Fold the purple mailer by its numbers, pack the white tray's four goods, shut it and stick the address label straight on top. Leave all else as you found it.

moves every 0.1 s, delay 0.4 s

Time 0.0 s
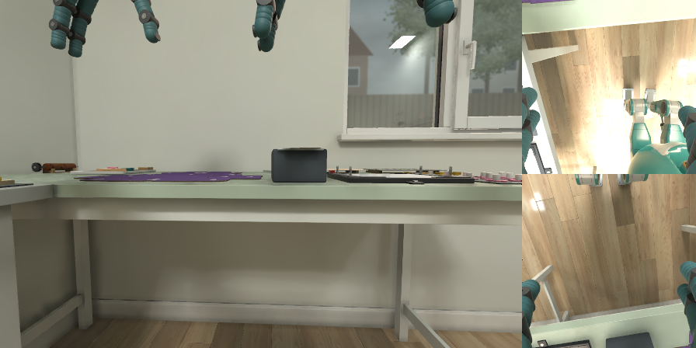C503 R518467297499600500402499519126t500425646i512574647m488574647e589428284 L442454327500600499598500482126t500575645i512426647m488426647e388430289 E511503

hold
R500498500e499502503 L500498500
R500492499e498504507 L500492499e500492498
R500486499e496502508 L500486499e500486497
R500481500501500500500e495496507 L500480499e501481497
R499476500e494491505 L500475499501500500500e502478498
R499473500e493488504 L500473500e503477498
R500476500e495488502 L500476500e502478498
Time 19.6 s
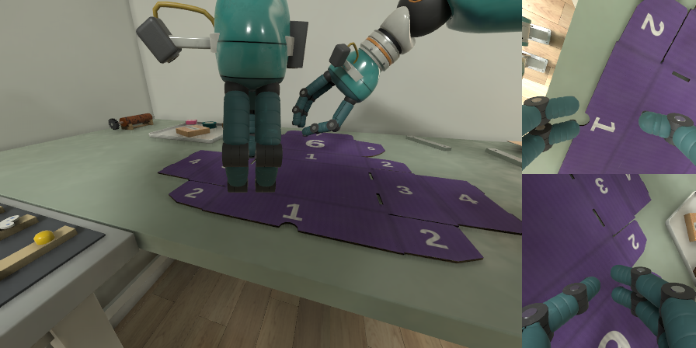C525 R522518353437574522456442568007t500484646i512509647m488509647e598480277 L496522301496599512495487599049t500534631i512467632m488467632e428464317 E513525

R500521501t500505500 L500517501
R501527501t500506497i500495498m500495498 L501524501
R500527501t500515492i500487494m500487494 L501525501
R500521501t500518489i500484492m500484492 L500520500499500500500
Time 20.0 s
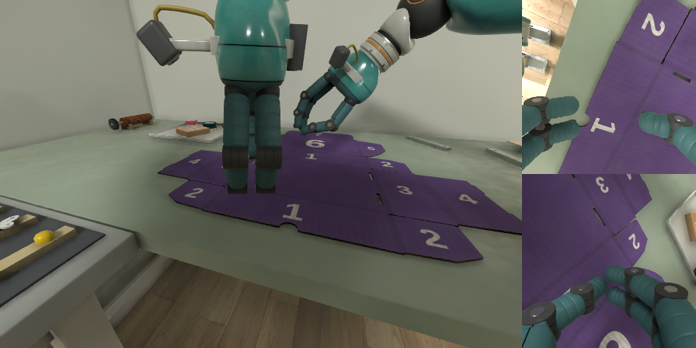C525 R522520353437574522456442568000t500491645i512504647m488504647e598481277 L496524301496599512495487599049t500534631i512467632m488467632e428465317 E513525

R500513500t500512493i500490495m500490495 L500514500
R500509500t500505498i500496498m500496498 L500510500
R501508500t500498500i500499500m500500501 L500506500
R501508500i500499500
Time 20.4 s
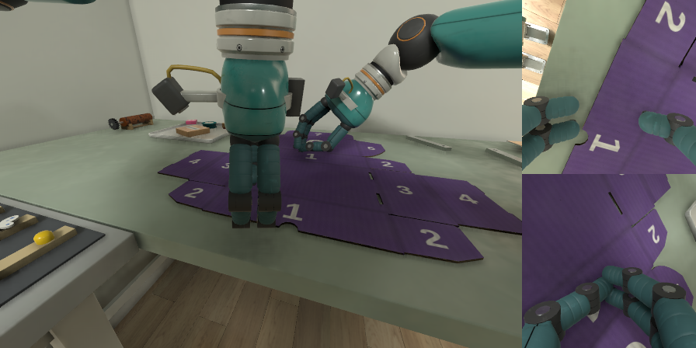C525 R522531354437574522456442568000t500496644i512501646m488501646e597486276 L496533301496599512495488599049t500534631i512467632m488467632e428470317 E513525

Rt500501499i500497499m500497500
hold
Rt500503500
hold
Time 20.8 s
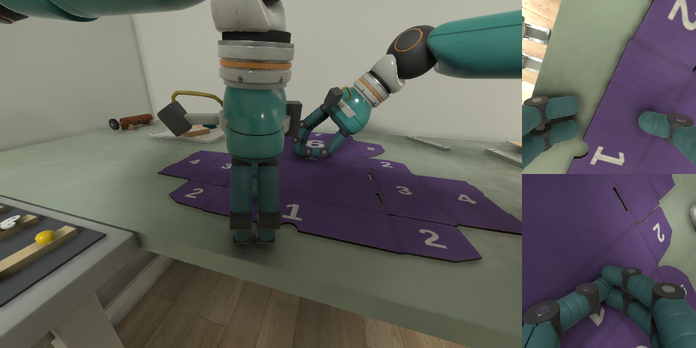C524 R522533354436574523456441568000t500495644i512502646m488501645e596489276 L496537301496599512495488599049t500534631i512467632m488467632e428473317 E513525

hold
L500500502
Rt500502499
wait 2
L501501505
L502501509
L503501510
L504501510
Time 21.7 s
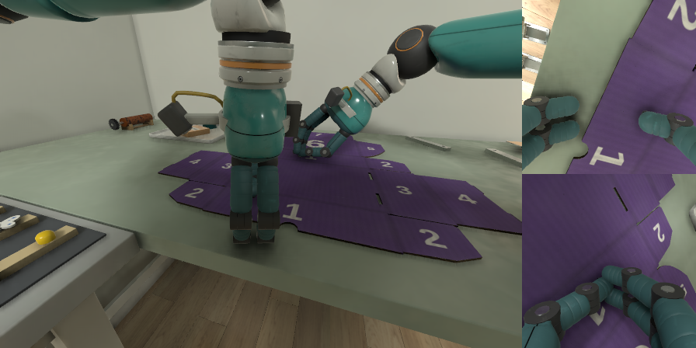C524 R522532354436574523456441568000t500495644i512502646m488502646e596489276 L496537301496599512495488599049t500534631i512467632m488467632e428473317 E513525

L503500509
L502500507
L502497506m500505500
L501492505501499499500m500507500
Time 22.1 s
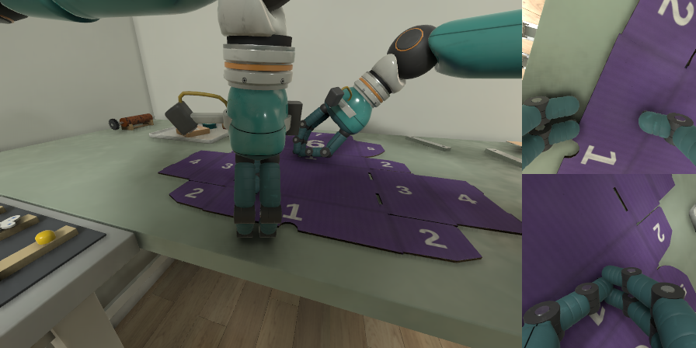C524 R522532354436574523456441568000t500495644i512502646m488502646e596489276 L497537304496599511495488599050t500534631i512467632m488466632e428473317 E513525

L500489505501499494500m500509499
L500489505502499489500m500511498
L499490505502499484500m500512497
L499491505501499483500m500514497
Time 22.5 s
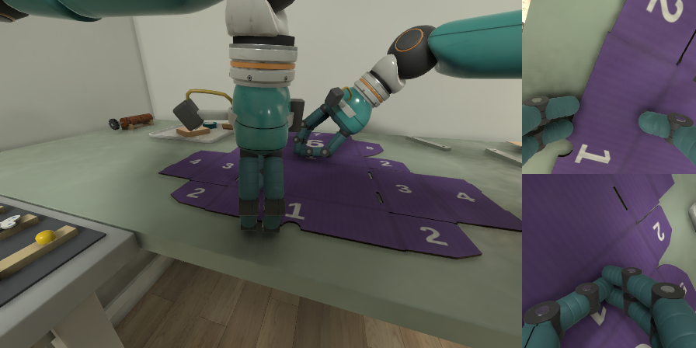C524 R522533354437574523456441568000t500495644i512502646m488503646e596489276 L498537306496599511496489599053t500534631i512467632m488461633e428473317 E513525

L500494505501499489500m500514497
L501497505m500515496
Lm500515496
Lm500515496
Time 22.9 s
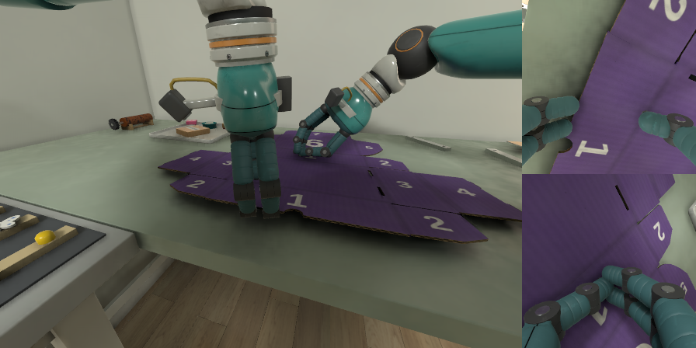C525 R522533354437574524456441568000t500496644i512502646m488504647e596489276 L498532306511599512494488599053t500534631i512467632m488461633e419472315 E513525

Li500508504m500515496
hold
Li500508504
Li500509504
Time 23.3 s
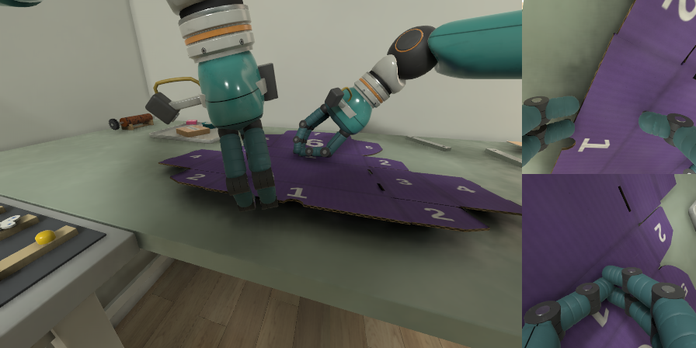C524 R522533355437574524456441568000t500496644i512502646m488504647e596489276 L498531306520597512493489599051t500534631i512467632m488463633e413472313 E513525

Li500509503
Li500509503
Li500509503
Li500509502
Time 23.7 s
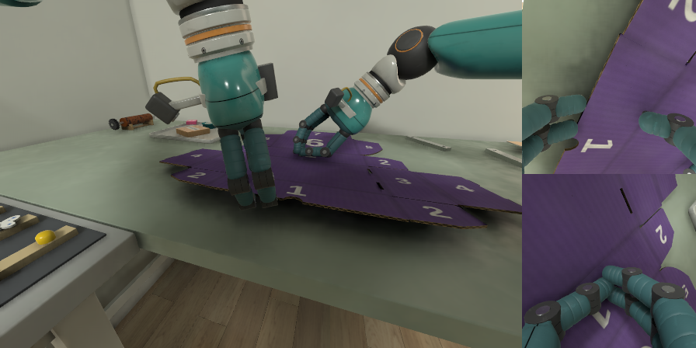C524 R522533355437574524456441568000t500496644i512502646m488505647e596489276 L498531306520597512493489599047t500534631i512474636m488466632e413472313 E513525

Li500509502
Li500509502
hold
hold
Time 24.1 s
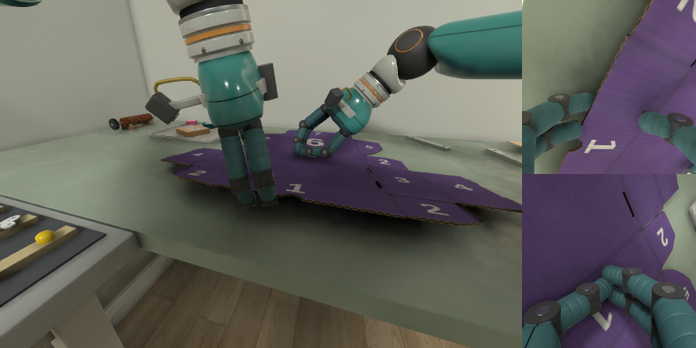C525 R522533355437574524456441568000t500496644i512502646m488505647e596489276 L498531307520597513493489599042t500534631i512481641m488469631e413472313 E513525

L502497504501504501500
L503493503501508503500e507490503
L504490502500510505500
L504489502500511505500i500508500
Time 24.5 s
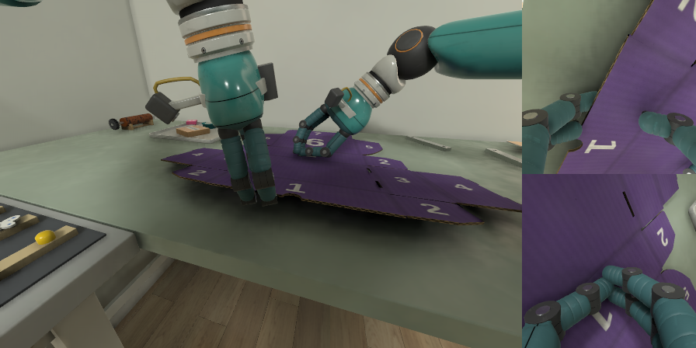C525 R522533355437574524456441568000t500496644i512502646m488505647e596489276 L498531306520597513493489599038t500534631i512487645m488470631e413472313 E513525

L504489503501511505500i500511500
L503489503501509505500i500510500
L503490503501508505500i500513497
L503489504501509506500i500513495
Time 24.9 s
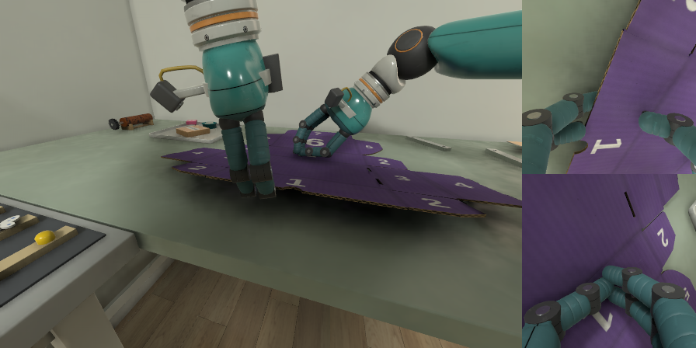C525 R522533354437574524456441568000t500496644i512502646m488505647e596489276 L499528306517598511504488599036t500534631i512488645m488474630e415469314 E513525

L504482507502510507500i500511493
L505475510502509507500i500502496
L505469514501506504500i500495498
L506466517i500490500
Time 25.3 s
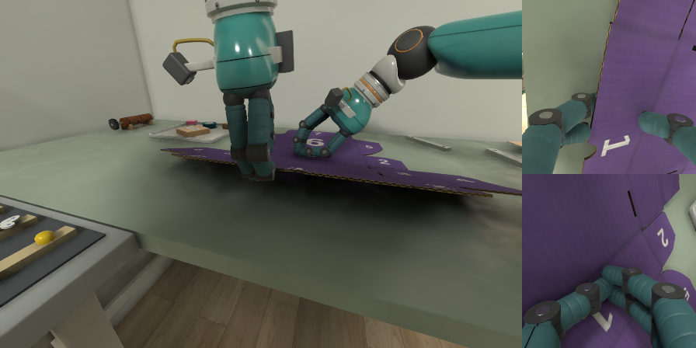C525 R522533354437574524456441568000t500496644i512502646m488505647e596489276 L500524307512599510519488597030t500534631i512495647m488478629e420465316 E513525

L507466520i500488501
L508467523i500488503
L509470526i500494504
L509473528i500505502
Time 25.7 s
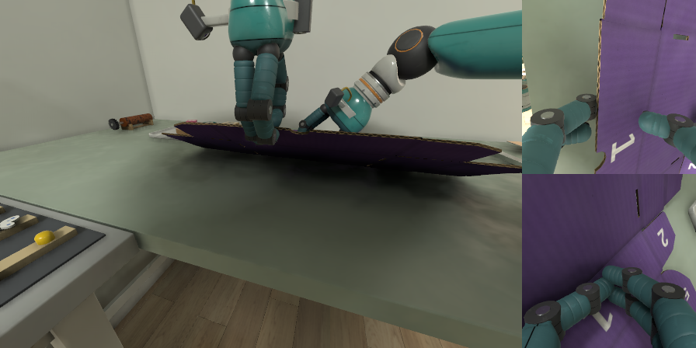C525 R522533354436574524456441568000t500496644i512502646m488505647e596489276 L501514311505599511532488594029t500534631i512498643m488478629e425459317 E513525

L509477527i500510501
L508482524i500513499e510488499
Ri500496498 L506489517e507490499
Rt500499500i500499499m500498498 L503496509e504497500
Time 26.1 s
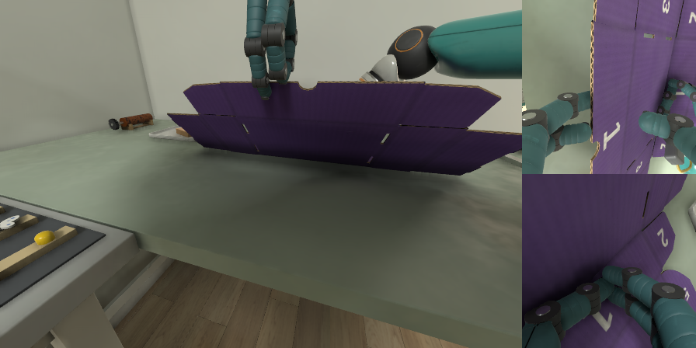C525 R522533354437574523456441568000t500496644i512502646m488505647e596488276 L505499321504599511532488594037t500534631i512481648m488478629e429452317 E513525

Rt500502499i500495498m500494498 L499506496
Rm500494498 L495512485
L492521475i500506498
L490527469i500507499
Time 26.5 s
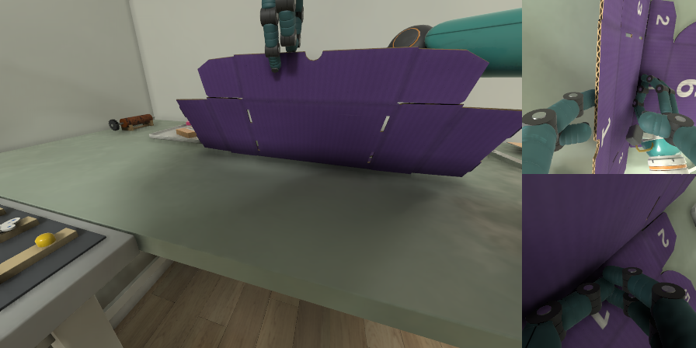C525 R522533355437575522455442568000t500496644i512502646m488503647e595488276 L508492331504599511532488594035t500534631i512486650m488478629e433448316 E513525

L489530471i500507499
L491531476i500508499
L493532480i500507498
L494532482i500507498
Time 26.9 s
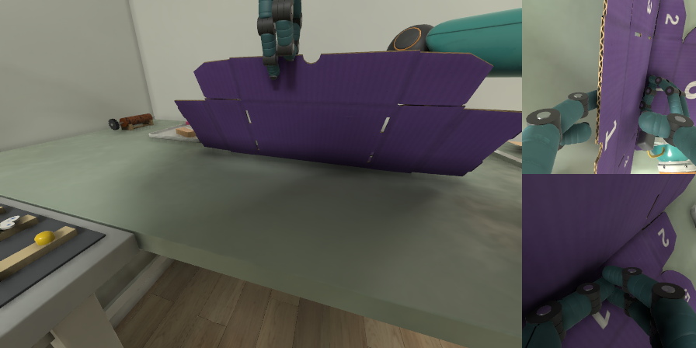C525 R522533354437574523456442568000t500496644i512502646m488504647e596488276 L506496325504599511532488594033t500534631i512490649m488478629e430450317 E513525

L494529485i500506499e497512500
R498506499 L496525489
R498498503 L497523493
R498490506e495490506 L498521495
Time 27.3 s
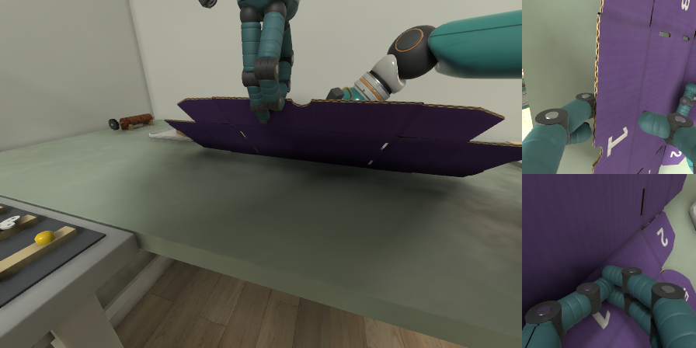C525 R522533354437574523456441568000t500496644i512502646m488504647e596488276 L502509313505599512532488594029t500534631i512497648m488478629e426457317 E513525

R497484505t500501500i500499499m500499499 L498518496
R495484497 L498516495
R490490483t500502499m500499498 L499515496i500502499
R487494472t500503499i500497499m500497498 L500512498
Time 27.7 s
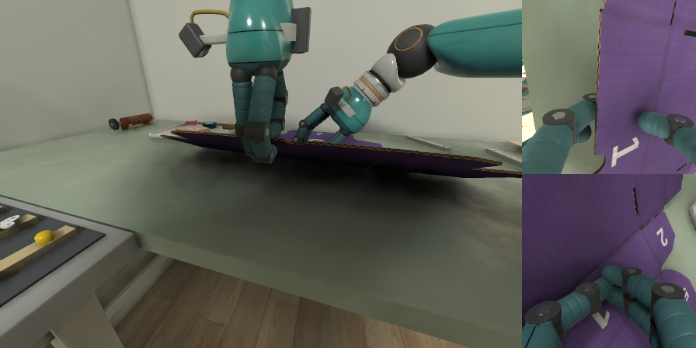C525 R522532355437574523456442568000t500495644i512502646m488503647e596488276 L501521308504599511532488594027t500534631i512502648m488478629e425462317 E513525

R487498472t500505498i500496498m500495498 L500510500
R489501477t500506497i500494497m500494497 L500510500i500504498
R492507484t500503498i500497498m500496498 L500509500
R494512488t500499500i500500499m500499499 L500507500
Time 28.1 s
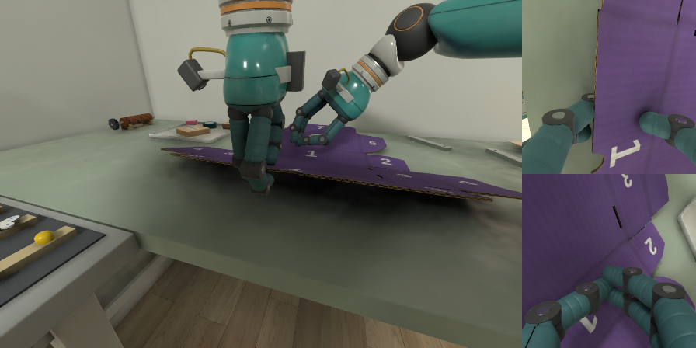C525 R519526353437574522456442568000t500495645i512503646m488503647e597484277 L500528306505599511532488594028t500534630i512501648m488478629e425466317 E513525

R496514493e501504498 L500504500
R498513497t500501500i500499500
R500513499t500501500
R500513500 L500500500
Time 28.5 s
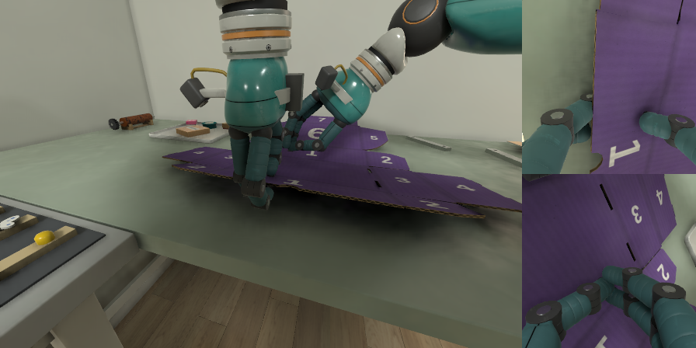C525 R514527342437574522456442568000t500496644i512502646m488503646e601485274 L500532306505599512532487594028t500534630i512499649m488478629e425469317 E513525

R500513500t500505497i500490496m500490496 L500499501
R500514500t500501500i500493498m500492498
Rm500493498
Rm500493499
